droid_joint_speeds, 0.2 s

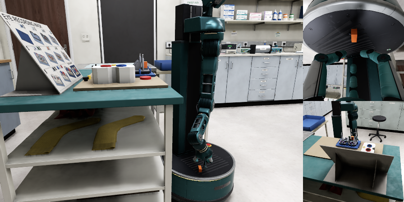R joints 56 0 67 24 -97 107, 156 -100 339, -56 37 -74, -79 -51 34, 42, tips 0 -29 152, 25 15 152, -25 15 153. Torso joints 373. Base. Camera 1011 -905 1014, -85 45 -26, 47 88 -1

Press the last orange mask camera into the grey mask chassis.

[0.00, -0.01, 0.03, 0.00, -0.02, 0.01, 0.71, 0.000, 0.000, 0.000, 0.000, 0.000, 0.000, 0.000, 0.000, 0.000, -0.050, 0.000, 0.000, 0.00]
